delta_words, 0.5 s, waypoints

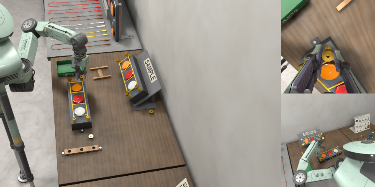R -262 1321 1488, -1 100 0, 93 0 -36, 24. Base. Camera 1423, 4 70 72, 100 -6 0

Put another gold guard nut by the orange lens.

R down 1 cw 70 tipright 1 close 8 B500500500
